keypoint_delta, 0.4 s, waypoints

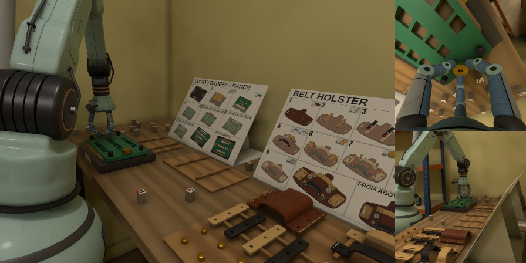R -355 277 928, 1 100 0, -80 1 61, 23, tips 0 -18 146, 18 9 146, -17 10 146. Base. Camera 337, 1 27 96, 100 -3 0

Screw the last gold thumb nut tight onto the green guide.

R500499502464501497535500501t500514493i482493491m514491492
